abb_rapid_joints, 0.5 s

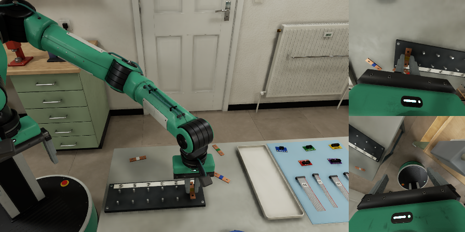R joints 70 12 -65 97 -109 112 -103, 547 17 221, 0 0 -100, 0 -100 0, 110. L joints 62 25 -53 47 56 -89 -31, 769 338 39, 0 0 -100, -71 -71 0, 14. Torso joints 672. Camera 1023 -22 621, -54 61 -58, 75 66 -1
T_ROB_R: MoveAbsJ [69.7,12.2,-65.1,96.9,-108.9,111.5,-103.4], vmax, fine, tool0;
T_ROB_R: g_MoveTo 110.0;
T_ROB_L: MoveAbsJ [62.1,25.5,-53.3,46.9,55.8,-88.6,-31.5], vmax, fine, tool0;
T_ROB_L: g_MoveTo 14.0;
Set_torso [672.1];

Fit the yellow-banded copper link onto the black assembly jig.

T_ROB_L: MoveAbsJ [61.9,25.0,-53.3,45.8,55.7,-88.1,-31.9], vmax, fine, tool0;
T_ROB_L: g_MoveTo 0.2;
